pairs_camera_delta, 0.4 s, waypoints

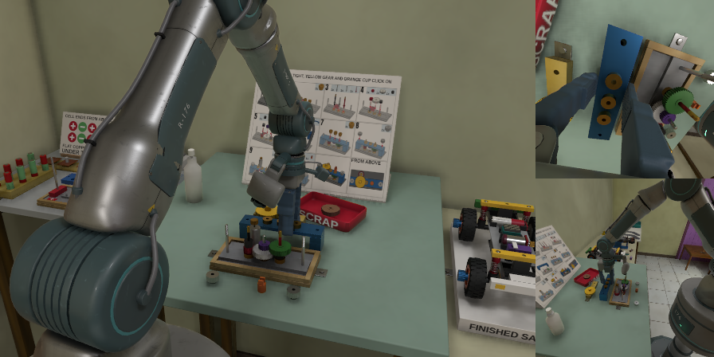R 41 111 1059, -3 95 32, -30 30 -91, 42. Base. Camera 579, 0 -91 -40

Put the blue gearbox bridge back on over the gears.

position x=+0 y=-9 z=-3 grip=-10 | base forward=+0 left=+0 turn_left=+0.0
